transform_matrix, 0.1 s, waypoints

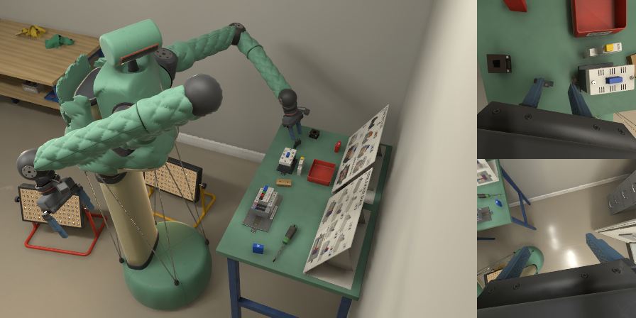R 104 -658 521, 41 -15 -90, -22 -97 6, 110. L 703 321 100, 28 -16 -95, -51 -86 0, 48. Base. Camera 748 -1362 1534, -15 71 -69, 98 18 -3
right matrix: 0.885 -0.223 0.408 0.104 -0.178 -0.973 -0.147 -0.658 0.429 0.058 -0.901 0.521; gripper: 0.110
left matrix: 0.815 -0.510 0.275 0.703 -0.484 -0.860 -0.160 0.321 0.319 -0.002 -0.948 0.100; gripper: 0.048
base: 0.000 0.000 0.000

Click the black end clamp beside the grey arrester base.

right matrix: 0.885 -0.223 0.408 0.104 -0.178 -0.973 -0.147 -0.658 0.430 0.057 -0.901 0.522
left matrix: 0.819 -0.503 0.276 0.712 -0.477 -0.864 -0.160 0.349 0.319 -0.001 -0.948 0.072
